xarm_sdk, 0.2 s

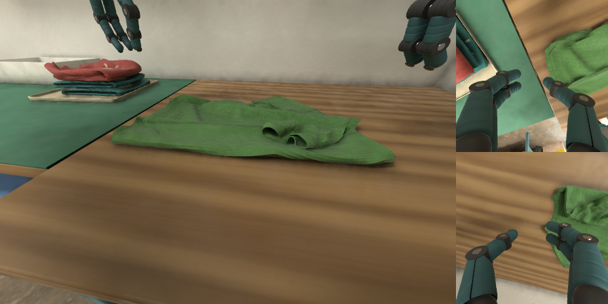R 403 -270 132, 7 -15 -99, -4 99 -15, 46, tips 0 -32 145, 12 31 146, -12 31 147. L 577 209 138, 8 -7 -99, -59 -81 1, 36, tips 0 27 145, 12 -26 146, -12 -26 147. Base. Head 0 36. Camera 185 0 136, 81 0 -58, 0 -100 0
right.set_servo_cartesian([402.7, -269.8, 131.6, -171.2, 3.7, -177.1])
right.set_gripper_position(310)
right.move_thumb(0.0, -32.3, 145.3)
right.move_index(11.5, 30.7, 146.4)
right.move_middle(-11.5, 31.0, 146.6)
left.set_servo_cartesian([577.0, 209.0, 137.9, 179.4, -6.3, -35.9])
left.set_gripper_position(240)
left.move_thumb(0.0, 27.0, 145.3)
left.move_index(11.5, -25.8, 146.3)
left.move_middle(-11.5, -25.5, 146.9)
base.move(0.0, 0.0, 0.0)
head.move(0.1, 35.6)

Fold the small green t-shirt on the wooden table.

right.set_servo_cartesian([399.8, -246.5, 126.6, -172.7, 4.7, -181.2])
right.set_gripper_position(308)
right.move_thumb(0.0, -32.4, 145.2)
right.move_index(11.5, 30.8, 146.4)
right.move_middle(-11.5, 30.6, 146.5)
left.set_servo_cartesian([581.1, 197.1, 131.9, 180.8, -6.4, -44.6])
left.set_gripper_position(241)
left.move_thumb(0.0, 26.8, 145.4)
left.move_index(11.5, -25.9, 146.3)
left.move_middle(-11.5, -26.3, 146.6)
base.move(-0.1, 0.1, 0.0)
head.move(0.2, 35.5)
